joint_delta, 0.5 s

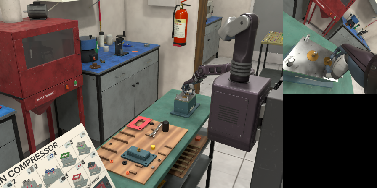R joints 68 76 -84 60 100 -37 -11, 496 -560 99, 0 1 -100, 98 -18 0, 14, tips 14 20 91, 14 57 92, 5 38 54, -9 35 49, -18 34 44. Torso joints 735. Base. Camera -192 895 775, 54 -75 -39, -81 -58 0

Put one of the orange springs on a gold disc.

R500500500500500500499507t499495500i499506500m500500505r500499504l501498503 B500500500
